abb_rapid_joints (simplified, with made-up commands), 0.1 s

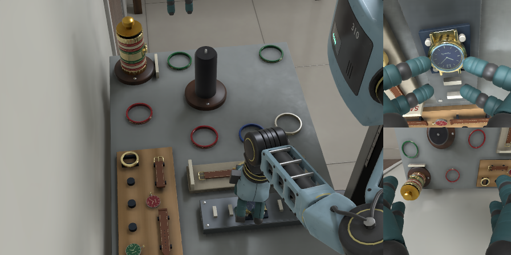R joints -55 142 84 91 -62 105 145, 451 -160 363, 0 0 -100, 0 100 0, 112, tips 19 -66 131, 19 66 131, -19 66 131, -19 -66 131. L joints 96 62 -119 136 -113 68 159, 345 189 37, 12 -4 -99, 15 99 -2, 30, tips 19 23 109, 19 -23 109, -19 -23 109, -19 23 109. Torso joints 712. Base. Camera 508 799 1057, -5 -64 -77, -99 10 -2
T_ROB_R: MoveAbsJ [-54.9,141.8,84.2,91.0,-61.7,105.3,145.2], v10, fine, tool0;
T_ROB_R: g_MoveTo 111.7;
T_ROB_R: Set_thumb [18.6,-65.9,131.1];
T_ROB_R: Set_index [18.6,65.7,131.2];
T_ROB_R: Set_middle [-18.6,65.7,131.2];
T_ROB_R: Set_ring [-18.6,-65.7,131.2];
T_ROB_L: MoveAbsJ [95.5,62.4,-119.3,136.2,-113.0,67.7,159.3], v10, fine, tool0;
T_ROB_L: g_MoveTo 30.3;
T_ROB_L: Set_thumb [18.6,23.0,108.7];
T_ROB_L: Set_index [18.6,-23.4,109.0];
T_ROB_L: Set_middle [-18.6,-23.0,108.7];
T_ROB_L: Set_ring [-18.6,23.0,108.8];
Set_torso [712.2];
Set_base [0.0,0.0,0.0];

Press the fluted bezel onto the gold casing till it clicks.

T_ROB_L: MoveAbsJ [97.6,61.0,-116.6,135.3,-108.3,69.6,158.5], v150, fine, tool0;
T_ROB_L: g_MoveTo 25.6;
T_ROB_L: Set_thumb [18.6,22.0,108.7];
T_ROB_L: Set_index [18.6,-21.4,109.0];
T_ROB_L: Set_middle [-18.6,-22.0,108.7];
T_ROB_L: Set_ring [-18.6,22.0,108.8];
Set_base [0.0,-0.1,0.0];
